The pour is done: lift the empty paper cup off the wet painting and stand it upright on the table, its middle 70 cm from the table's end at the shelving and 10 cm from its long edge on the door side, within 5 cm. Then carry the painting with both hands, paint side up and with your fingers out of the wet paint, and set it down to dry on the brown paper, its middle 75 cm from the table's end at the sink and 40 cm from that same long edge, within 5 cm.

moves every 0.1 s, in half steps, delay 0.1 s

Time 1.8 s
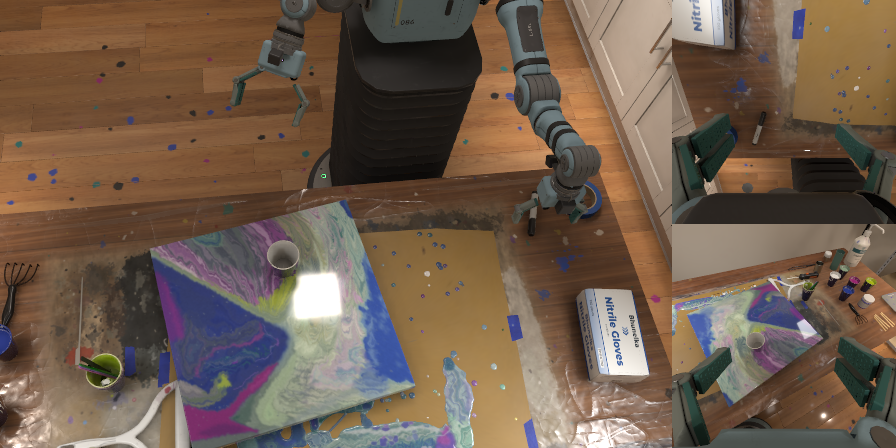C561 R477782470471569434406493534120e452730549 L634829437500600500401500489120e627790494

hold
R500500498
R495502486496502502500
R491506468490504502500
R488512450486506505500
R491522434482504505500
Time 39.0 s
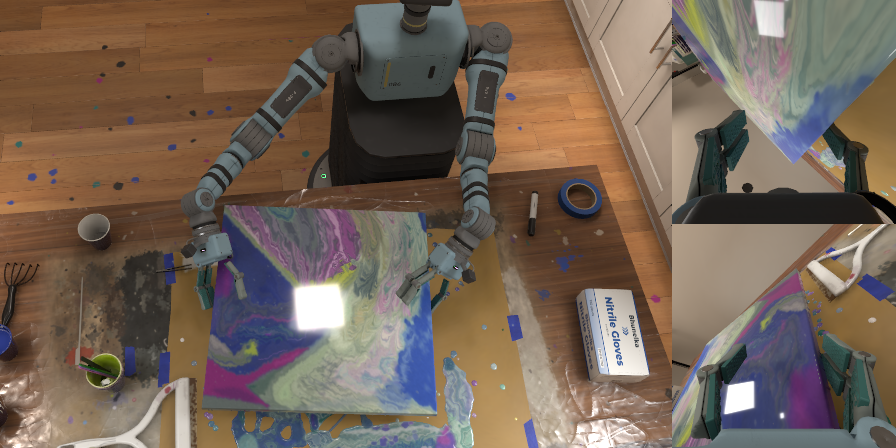C561 R456864400530539413423564502092e466852503 L567866400444555438571570499091e607846495

R549496476498494500500 L544494494500494502500
R555494472498494498500 L550494494498494500500
R559496472500494498500 L552496496498494500500
R557496474500494498500 L552498496500494502500
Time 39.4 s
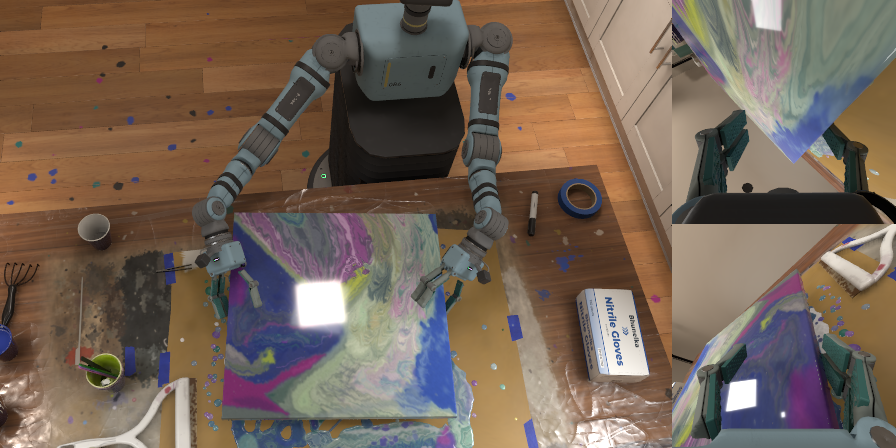C561 R466865394533539414423564499092e472852498 L577866399447555435571570501091e611848495

R549502480498494500500 L544504496500496502500
R539508484 L534510497500496500500
R524518491 L520518499
R514524495500498498500 L510522502
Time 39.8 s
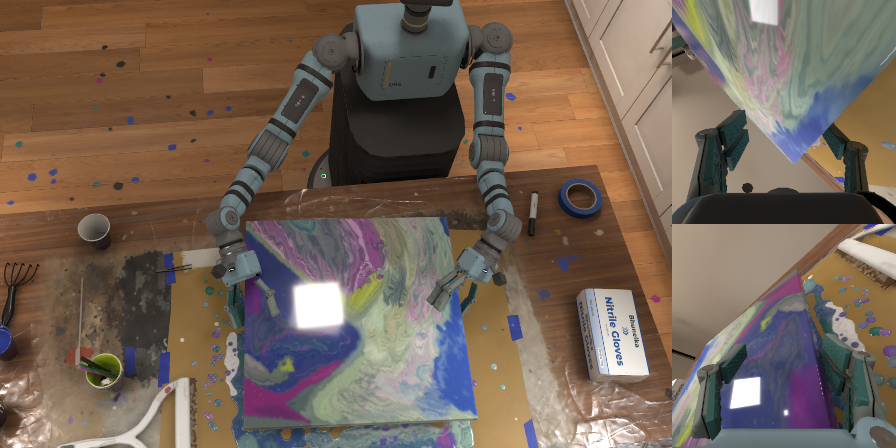C561 R474867390535539415423564497092e476852495 L585869398449555434571570504091e615849495

R506524500 L502524502
R502520502 L500522502
R500516502 L502516502
R500508502 L502510504
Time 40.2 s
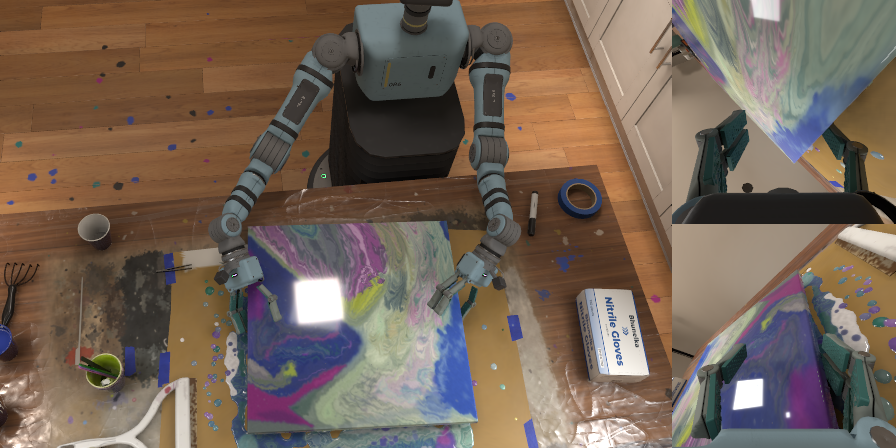C561 R474873390536538415424564497091e477852494 L585874397449555434571571504091e616851495

R498506504 L502504504
R498506502 L502504502
hold
hold
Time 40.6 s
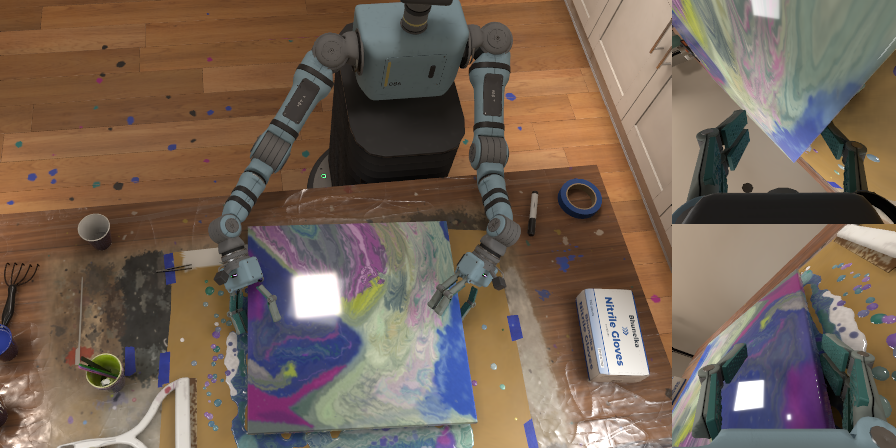C561 R474874390536538415424564496091e477852494 L585875398449555434571571504090e616852496

hold
L500500500
hold
hold
R494498502 L506498504
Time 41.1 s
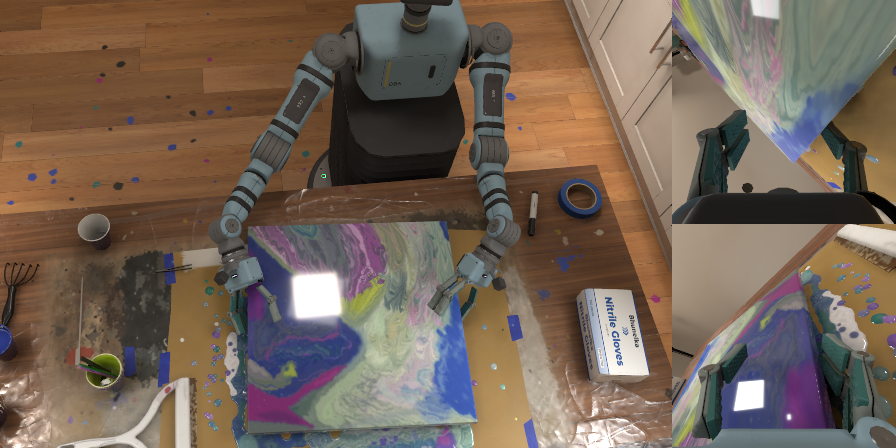C561 R474874390536538415423564496091e477852494 L585875398449555434571571504090e616851495

R486496507 L512496508
R478490513 L521492513
R473484517 L527484519
R467468523 L531470527
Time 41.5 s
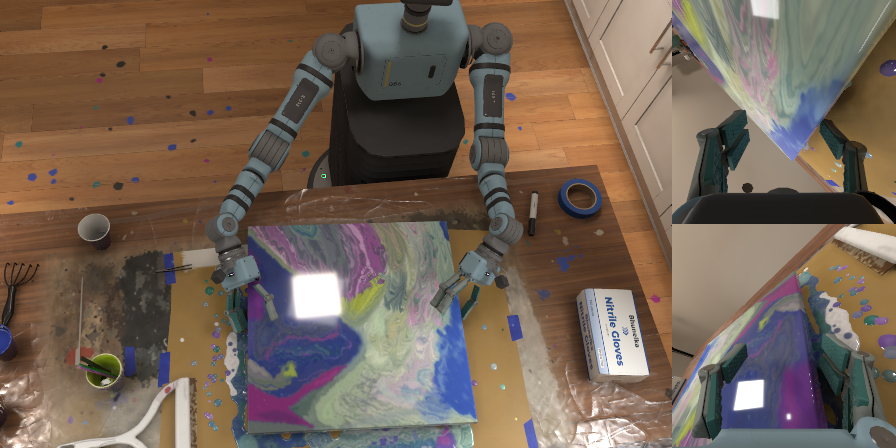C561 R471872391536538415424564497091e475852495 L588874400449555434571571504090e618855497

R469454527500500500505 L529454529500500500506
R469444531 L529446533
R473442533500498500515 L525444535500502500514
R475442537 L523444537
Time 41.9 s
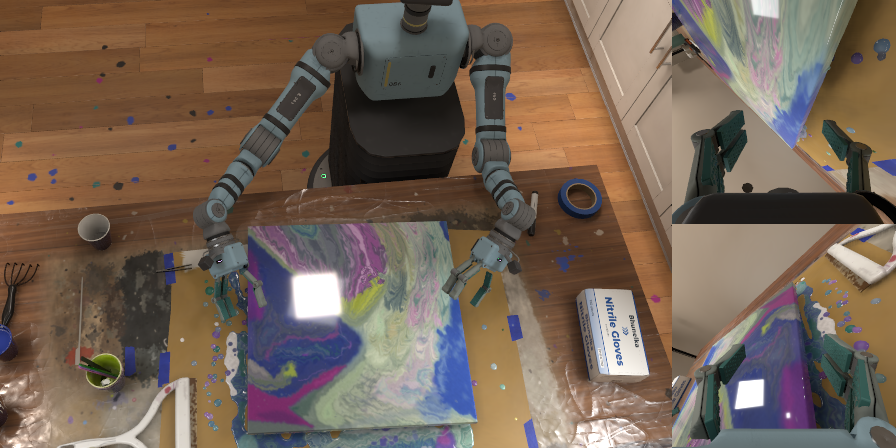C561 R464863397536539415423564497098e468851500 L595864406449555433571570504098e621859499

R477446539498500500514 L519446537500500502513
R477448537 L519448537
R481454535500498500507 L517454535502502500507
R487464527 L513466526
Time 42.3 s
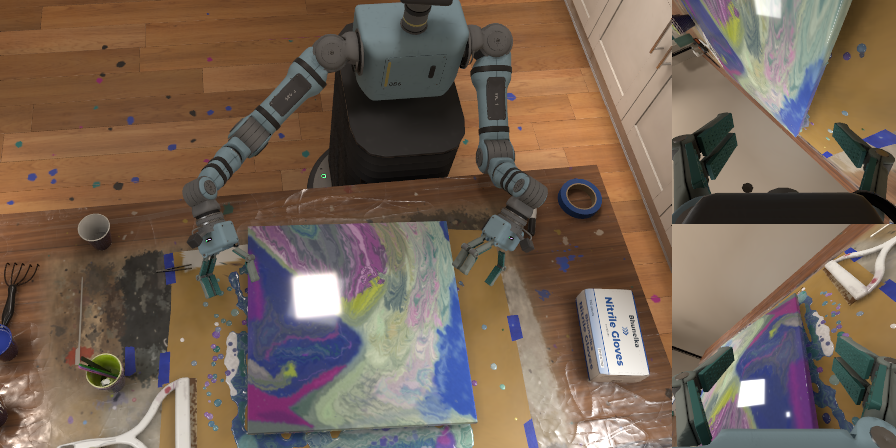C561 R459852405535538415423564497118e462849506 L599853414449554433571571504118e624860499

R491476516 L509476516
R496490506 L504488508
R498496502
hold
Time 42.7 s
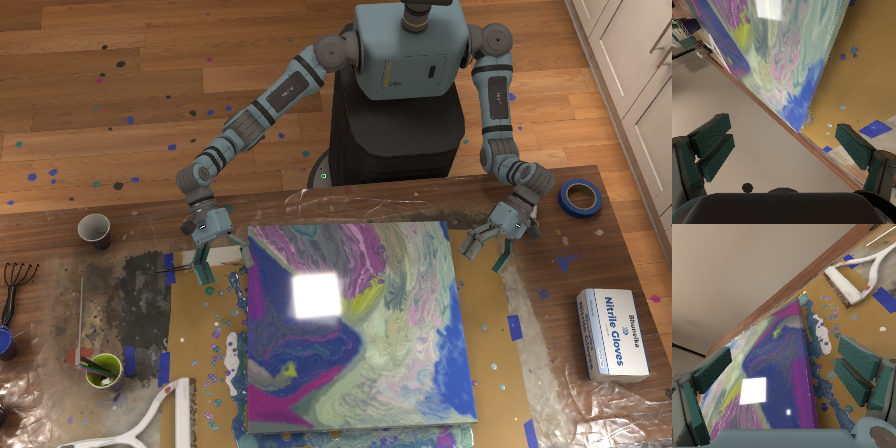C561 R457848408536539415423564496120e460848507 L601849417449555434571571504120e625859499

hold
hold
hold
hold
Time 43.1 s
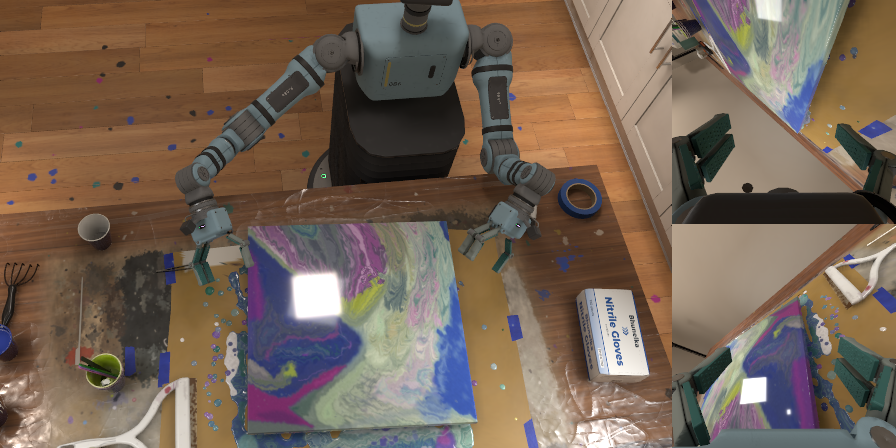C561 R457848408536538415423564496120e460848507 L600849417449555434571571504120e625859499

hold
hold
hold
hold
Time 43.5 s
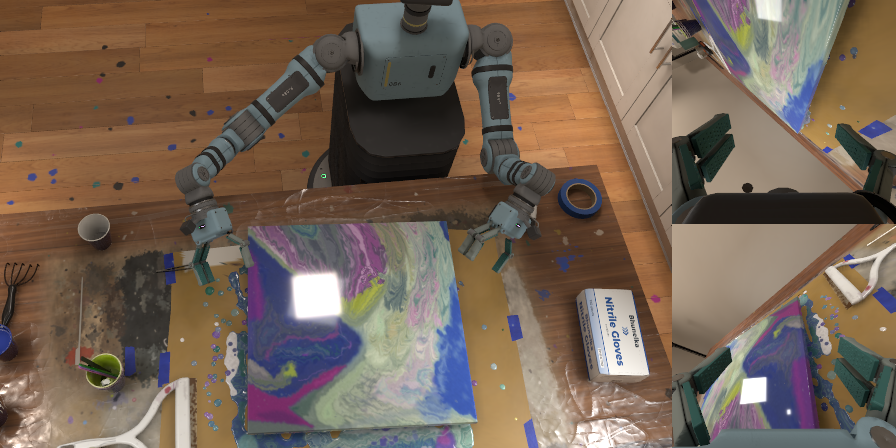C561 R457848408536538415423564496120e460848507 L600849417449555434571571504120e625859499

done
